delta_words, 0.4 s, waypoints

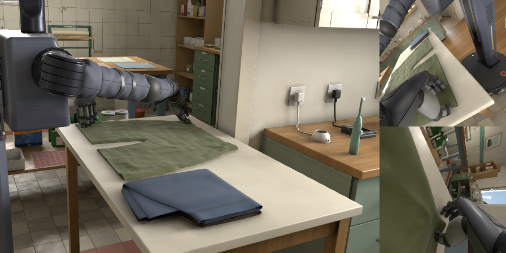R -2 485 1776, 55 82 17, -29 0 96, 42, tips 15 20 124, 21 76 125, 4 78 125, -13 75 122, -27 77 109. L -423 486 1660, 0 100 -1, -46 1 89, 41, tips 15 -21 124, 20 -76 125, 4 -77 125, -12 -75 122, -27 -77 109. Base. Camera 502, 1 28 96, 100 -5 0

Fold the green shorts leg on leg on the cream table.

R right 2 down 1 near 4 tipaway 0 close 38t501517496i500487498m500490499r500494500l500494500 L right 2 down 1 near 3 tipaway 0 close 41t503466490i500522495m501515497r500508500l500508500 B500500500
